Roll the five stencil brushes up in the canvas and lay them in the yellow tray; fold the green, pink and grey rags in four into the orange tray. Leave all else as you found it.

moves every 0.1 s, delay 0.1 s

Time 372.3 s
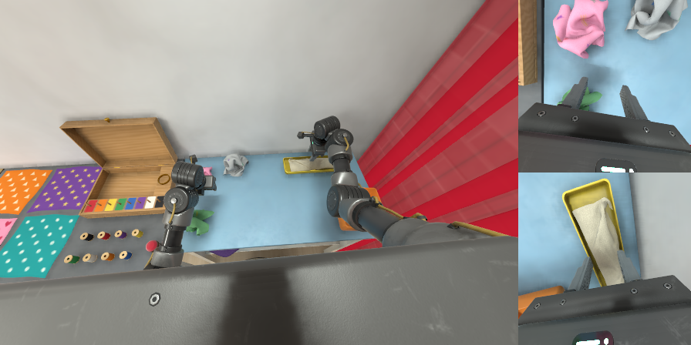C557 R566676384498599516500484599045e569629300 L447670334498596528600502501060e435648249 E495557

R478491487500505501500
R478491487501505500500
R480493488501504500500
R484494490500503501500
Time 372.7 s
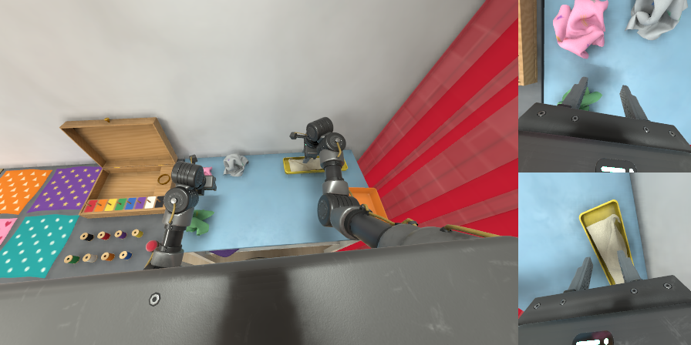C557 R556672378499599517506483598045e562633295 L447670334498596528600502501060e435648249 E495557

R489496493
R494498497500501500500
hold
hold
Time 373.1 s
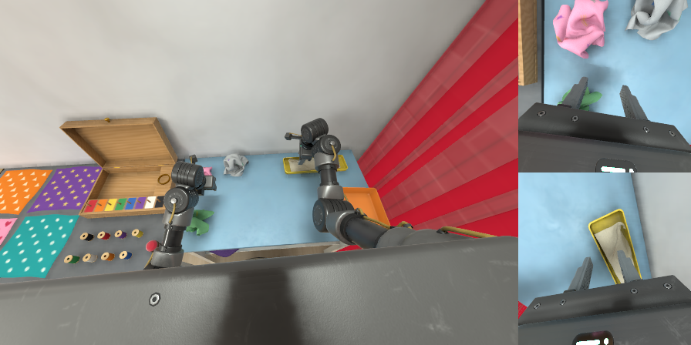C557 R551670375499598517510483598045e559634292 L447670334498596528600502501060e435648249 E495557

hold
hold
R500499500 L500499500
R500494500e500496499 L500495500e500495500
R500486500e500487499 L500487500e500487500
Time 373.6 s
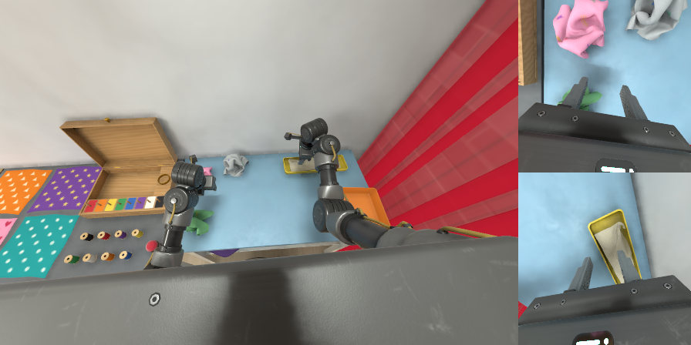C557 R551670375499598517510483598045e559634292 L447670334498596528600502501060e435648249 E495557

R500479499e500480499 L500479500e500480500
R500476499e499478500 L500476499e500478501
R500478499e500479500 L500477499e500479501
R500483500e501480499 L500482500e500480499
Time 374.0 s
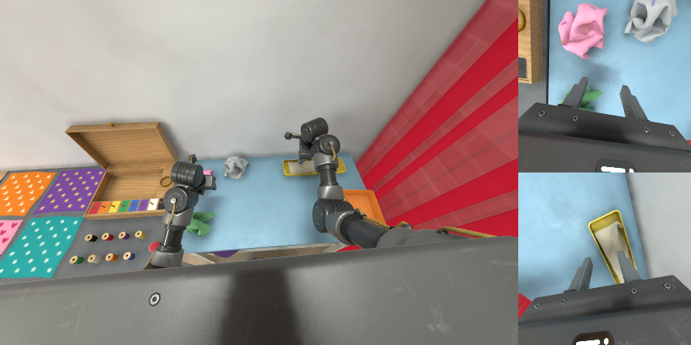C557 R551669375499598518510483598045e559634292 L447669334498596528600502501060e435648249 E495557

R500491500e502487499 L500491501e500487499
L500498500
hold
hold
